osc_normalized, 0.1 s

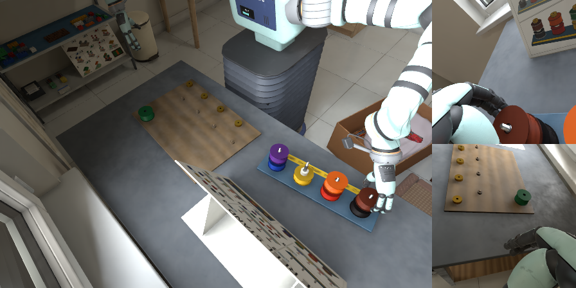R 423 -366 901, -45 -3 -89, 64 69 -34, 81, tips 13 -10 103, 18 89 104, 3 90 105. L 401 643 829, 0 0 -100, -62 -78 0, 49, tips 12 -8 104, 20 -70 105, 5 -70 105. Base. Camera 873 617 1500, -38 -47 -80, -72 70 -7

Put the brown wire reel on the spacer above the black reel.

[0.000, 0.000, 0.000, 0.000, 0.000, 0.000, -1.00, 0.000, 0.000, 0.000, 0.000, 0.000, 0.000, 0.000, 0.000, 0.000, 0.000, 0.000, 0.000, 0.000, 0.000, 0.000, -0.25, -0.001, 0.017, 0.000, 0.001, -0.010, 0.000, 0.000, -0.010, 0.000, 0.000, 0.000, 0.000]
